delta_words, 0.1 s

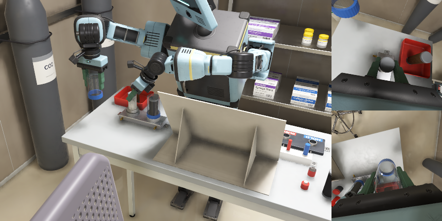R -271 619 1217, -1 100 0, -92 -1 40, 56. L -132 705 1286, -53 82 23, 39 0 92, 35. Base. Camera 1693, 1 52 86, 100 -2 0

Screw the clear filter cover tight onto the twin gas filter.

R right 0 close 10 L right 0 open 23 B500500500
